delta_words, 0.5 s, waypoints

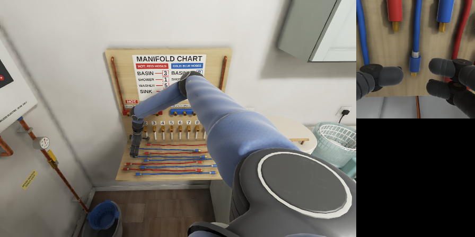R -307 914 802, -20 98 -7, 0 -7 -100, 29, tips 0 -27 158, 15 25 160, -15 25 160. Base. Head -48 37. Camera 966, 0 60 80, 100 0 0

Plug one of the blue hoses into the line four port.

R right 3 down 39 near 1 cw 1 close 9t500506499i500495499m500495499 B500500500
